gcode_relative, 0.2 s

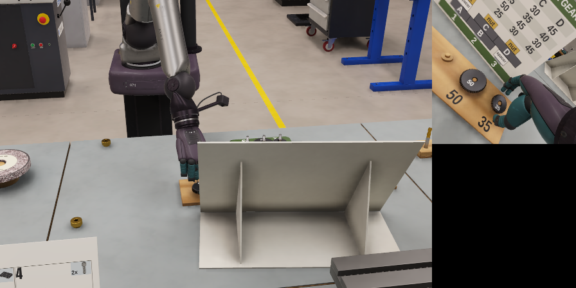R 605 149 40, 0 0 -100, 97 23 0, 56, tips 15 11 124, 23 83 125, 6 82 125, -10 41 66, -21 39 59. Base. Camera 1657 86 699, -88 8 -47, 9 100 0

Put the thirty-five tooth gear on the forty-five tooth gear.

G91 G1 X0.2 Y-0.1 Z-4.8 A0.0 B0.0 C0.0 S57.1
